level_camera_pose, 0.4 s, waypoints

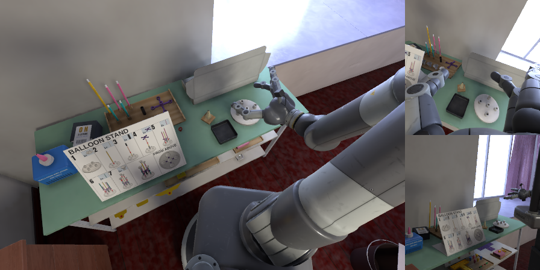R 173 568 487, -62 27 74, 73 -17 67, 95, tips 0 -66 176, 30 122 160, 0 52 178, -30 122 160. Camera 938, 0 87 49, 100 0 0
R543642372438527574573483567095t500500500i500500500m500500500r500500500

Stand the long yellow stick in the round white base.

R519638376435541563563484576068t500515500i500503497m500488500r500503497
